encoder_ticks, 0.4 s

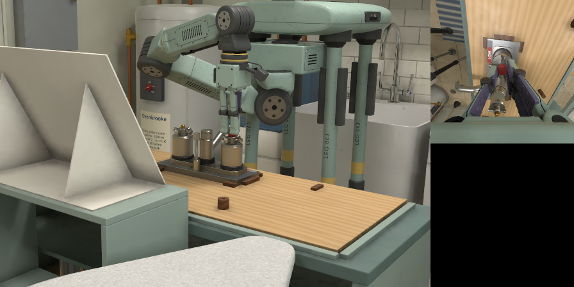R joints 47 110 -62 116 -59 105 -18, 576 106 142, 0 0 -100, 99 10 0, 18. Torso joints 573. Camera 1732 893 412, -79 -57 -22, -59 81 2
2586,3297,1348,3368,1378,3240,1842,18,573

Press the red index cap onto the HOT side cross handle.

2586,3296,1347,3370,1377,3239,1843,28,573
